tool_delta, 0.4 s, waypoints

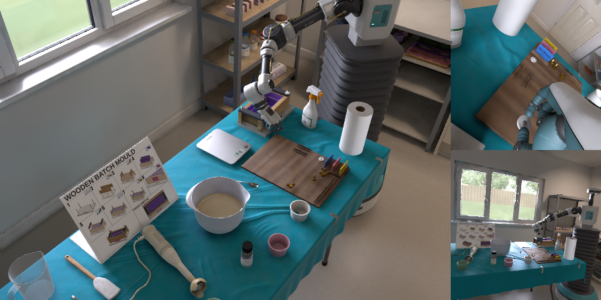R 217 1354 1634, -2 100 3, 84 4 -54, 9, tips 18 30 106, 18 63 108, 6 45 64, -10 42 57, -22 41 52. Base. Camera 1434, 0 67 74, 100 0 0

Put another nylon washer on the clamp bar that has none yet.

R518467474499501474496t500502499i501496498m500500501r500500500l500500500 B500500500
